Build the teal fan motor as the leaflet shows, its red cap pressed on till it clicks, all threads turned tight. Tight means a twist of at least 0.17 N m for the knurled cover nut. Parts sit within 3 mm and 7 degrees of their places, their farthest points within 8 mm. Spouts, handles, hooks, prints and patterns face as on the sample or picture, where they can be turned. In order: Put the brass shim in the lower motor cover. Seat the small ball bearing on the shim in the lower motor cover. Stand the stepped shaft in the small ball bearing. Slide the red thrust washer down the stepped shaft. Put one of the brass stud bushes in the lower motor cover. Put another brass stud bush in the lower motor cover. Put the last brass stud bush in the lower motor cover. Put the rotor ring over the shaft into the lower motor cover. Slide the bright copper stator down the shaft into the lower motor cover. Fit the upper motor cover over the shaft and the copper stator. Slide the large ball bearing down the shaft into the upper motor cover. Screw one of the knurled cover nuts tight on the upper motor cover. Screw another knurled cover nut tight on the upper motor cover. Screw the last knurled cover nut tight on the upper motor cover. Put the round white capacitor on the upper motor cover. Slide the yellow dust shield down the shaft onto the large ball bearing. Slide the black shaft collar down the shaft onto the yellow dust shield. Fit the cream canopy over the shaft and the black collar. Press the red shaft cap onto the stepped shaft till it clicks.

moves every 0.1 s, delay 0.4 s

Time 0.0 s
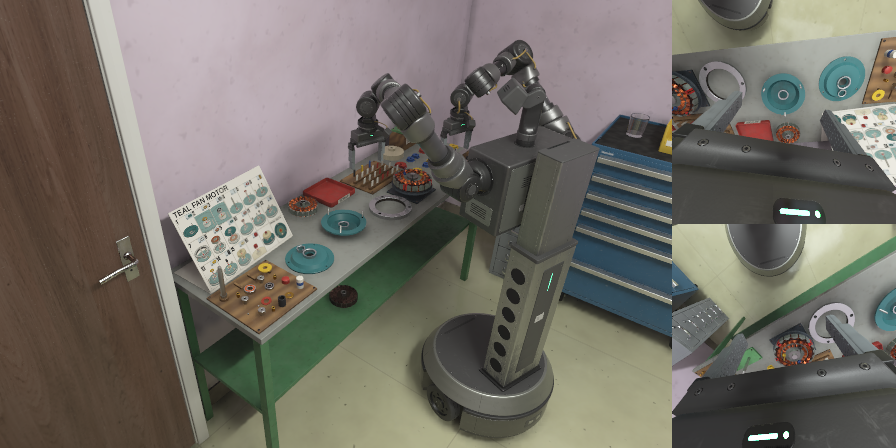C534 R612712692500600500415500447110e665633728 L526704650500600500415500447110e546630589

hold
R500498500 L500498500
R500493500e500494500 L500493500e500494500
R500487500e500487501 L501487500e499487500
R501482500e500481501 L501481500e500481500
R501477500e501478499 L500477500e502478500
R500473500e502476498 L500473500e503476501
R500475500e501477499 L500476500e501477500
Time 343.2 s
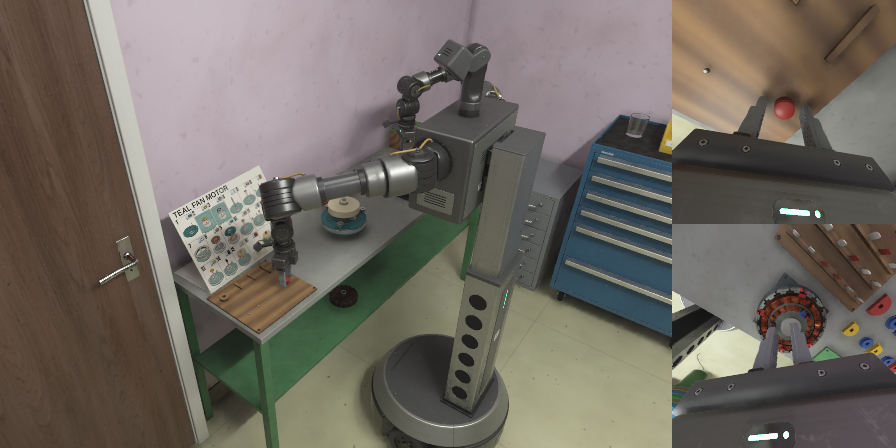C534 R571740740500600500481500598019e625648756 L456782584500600500525500597043e463673538

hold
L500500500500500500490
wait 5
L500492500
L501483501
L504471507500501500500
L509464515500503500500
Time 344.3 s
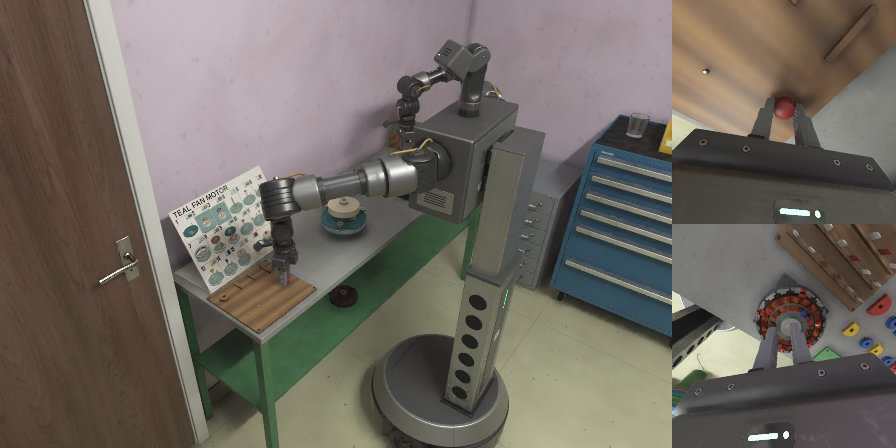C534 R571740740500600500481500598019e625648756 L456782584500600500525500597027e463673538

Re500499500 L516466528500508500500e496479518
L522475538500512500500e493484533
L526481543500513500500e495488540
L527484545500513500500
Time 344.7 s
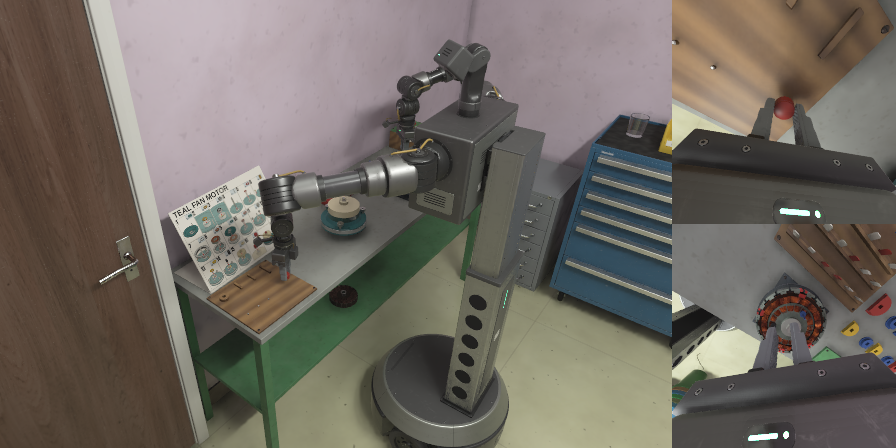C534 R571740740500600500481500598019e625648756 L457775585500600500525500597027e462669536

L527484545500513500500
L526485544500513499500
L527485545500513499500
L527485545500513500500e507487550
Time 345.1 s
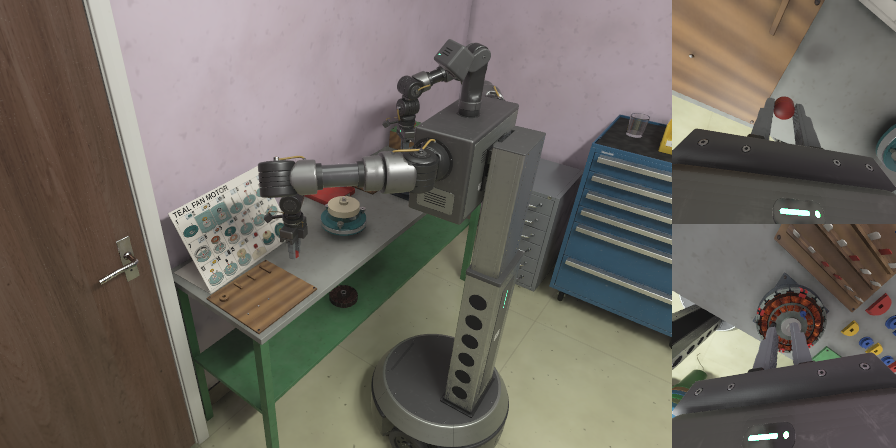C534 R571740740500600500481500598019e625648756 L465763600500600500540500592027e460662548

L526484545500513500500e510488549
L526484545500513500500e513489548
L526484545500513500500
L527484544501513500500
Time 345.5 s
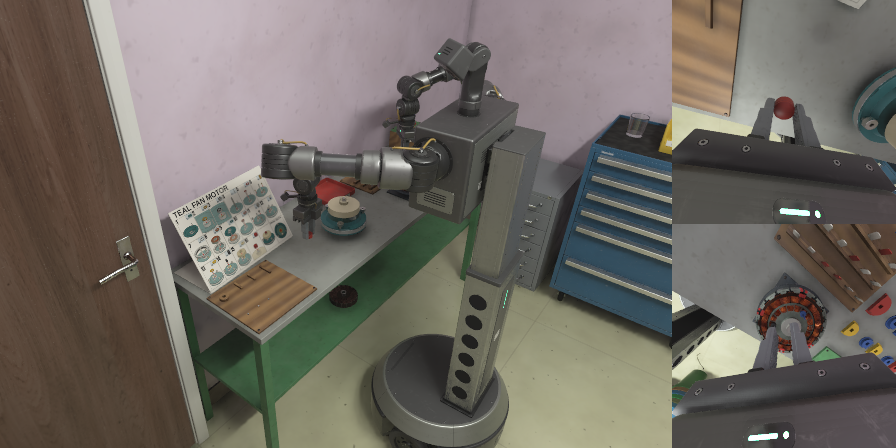C534 R571740740500600500481500598019e625648756 L477757619500600500557500582027e460659568

L527485544501512500500
L526485544500513500500
L526485544500513500500
L525486543500512500500
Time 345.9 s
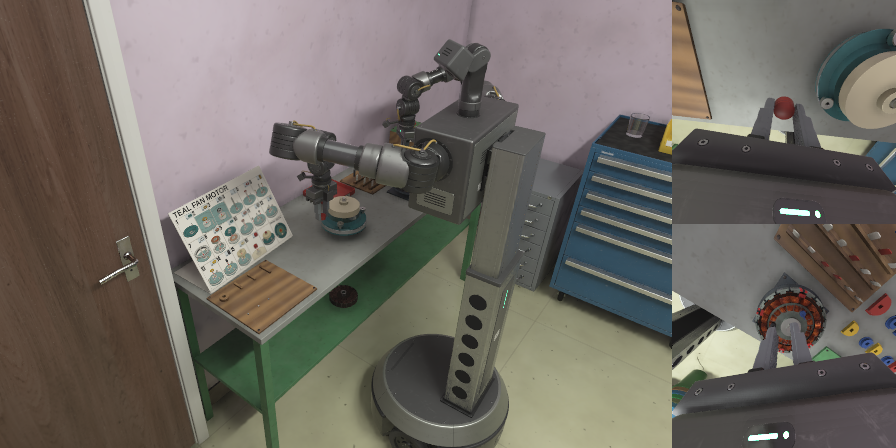C534 R571740740500600500481500598019e625648756 L489749641500600500573500568027e468653594

L521492535501510500500
L516500527501509500500e520497525
L510508516
L504512507
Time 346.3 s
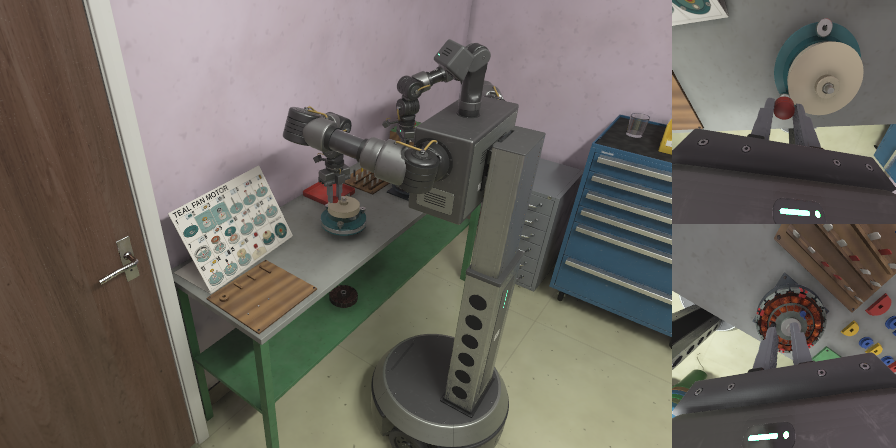C534 R571740740500600500481500598019e625648756 L499743658500600500584500555027e475650608

L501510501
hold
L499500500500500500500
L500499500
